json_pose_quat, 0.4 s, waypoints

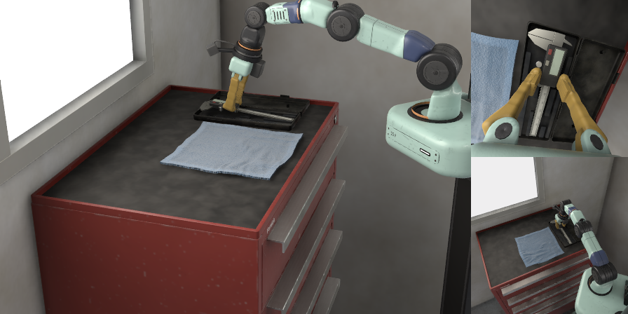R 371 -359 40, 20 -21 -96, -72 -69 0, 30. Camera 1143 1235 693, -40 -82 -41, -90 44 -1
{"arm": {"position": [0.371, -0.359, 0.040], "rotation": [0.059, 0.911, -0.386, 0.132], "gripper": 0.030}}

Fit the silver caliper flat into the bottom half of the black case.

{"arm": {"position": [0.372, -0.360, 0.028], "rotation": [0.061, 0.910, -0.386, 0.137], "gripper": 0.045}}
